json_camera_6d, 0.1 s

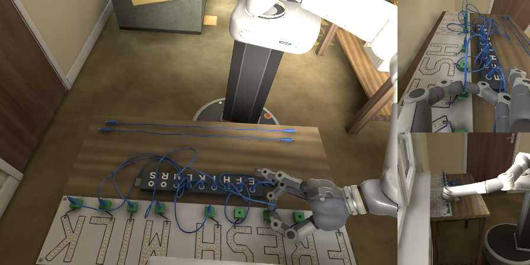R 181 204 589, -81 31 50, 5 -81 58, 0, tips 0 -13 156, 30 99 175, 0 10 158, -30 98 175. Base. Camera 645, 2 -58 -82
{"arm": {"position": [0.181, 0.204, 0.589], "rotation": [-0.583, -0.493, -0.646, 0.049, -0.815, 0.578], "gripper": 0.000, "thumb": [0.000, -0.013, 0.156], "index": [0.030, 0.099, 0.175], "middle": [0.000, 0.010, 0.158], "ring": [-0.030, 0.098, 0.175]}, "base": [0.000, 0.000, 0.000]}

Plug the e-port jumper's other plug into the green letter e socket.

{"arm": {"position": [0.182, 0.204, 0.590], "rotation": [-0.581, -0.493, -0.647, 0.051, -0.816, 0.576], "gripper": 0.000, "thumb": [0.000, -0.015, 0.155], "index": [0.030, 0.117, 0.163], "middle": [0.000, 0.007, 0.155], "ring": [-0.030, 0.117, 0.163]}, "base": [0.000, 0.000, 0.000]}
